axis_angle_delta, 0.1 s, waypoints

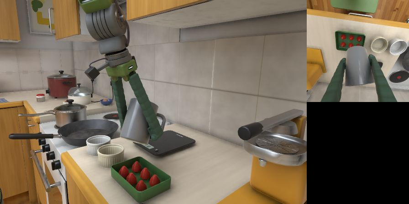R 562 103 134, 32 1 -95, -25 96 -7, 96. Camera 227 -391 351, 60 77 -21, 79 -61 1

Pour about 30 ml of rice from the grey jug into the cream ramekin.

position: -6.1 0.9 -0.4; rotation: -0.71 0.70 -0.09 11.2; gripper: 8.7
